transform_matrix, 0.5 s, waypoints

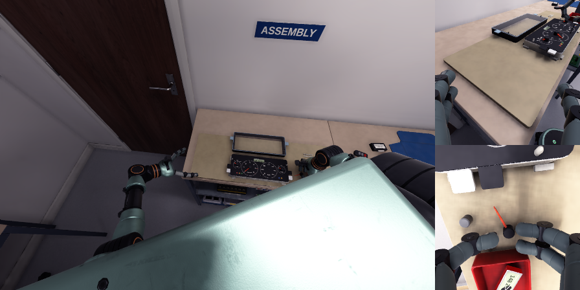R 244 -530 23, 5 -3 -100, 86 -51 5, 19, tips 0 -19 130, 12 17 131, -12 17 131. L 478 -5 78, 15 -89 -42, -99 -16 0, 126, tips 0 75 145, 12 -74 147, -12 -74 147. Base. Head -20 60. Camera 115 -25 828, 47 -17 -87, -34 -94 0
right matrix: 0.511 0.858 0.048 0.244 0.860 -0.510 -0.026 -0.530 0.002 0.055 -0.998 0.023; gripper: 0.019; thumb: 0.000 -0.019 0.130; index: 0.012 0.017 0.131; middle: -0.012 0.017 0.131
left matrix: 0.066 -0.987 0.147 0.478 -0.419 -0.162 -0.893 -0.005 0.905 -0.002 -0.424 0.078; gripper: 0.126; thumb: 0.000 0.075 0.145; index: 0.012 -0.074 0.147; middle: -0.012 -0.074 0.147
base: 0.000 0.000 0.000
head: -0.350 1.046

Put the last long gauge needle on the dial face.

right matrix: 0.515 0.856 0.042 0.244 0.857 -0.515 -0.025 -0.530 0.000 0.049 -0.999 0.011; gripper: 0.004; thumb: 0.000 -0.012 0.130; index: 0.012 0.008 0.131; middle: -0.012 0.007 0.131
left matrix: 0.066 -0.987 0.147 0.478 -0.419 -0.161 -0.893 -0.005 0.905 -0.002 -0.425 0.078
head: -0.349 1.046
